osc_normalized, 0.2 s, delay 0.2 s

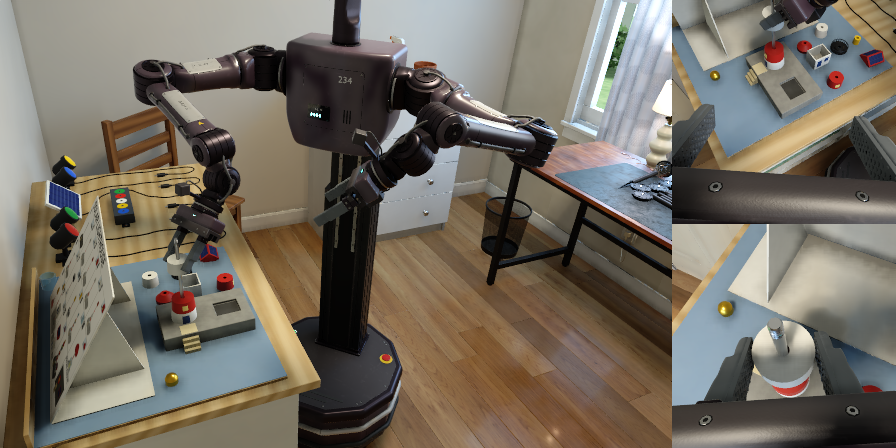R 589 -178 200, 67 -17 -72, -25 -97 0, 48. L 492 129 364, 17 -75 -63, -98 -19 -4, 110. Base. Camera 1403 461 879, -82 -28 -50, -35 94 5

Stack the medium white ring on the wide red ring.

[0.000, 0.005, -0.096, -0.001, 0.003, -0.212, 0.32, 0.000, 0.000, 0.000, 0.000, 0.000, 0.000, -1.00, 0.000, 0.000, 0.000]
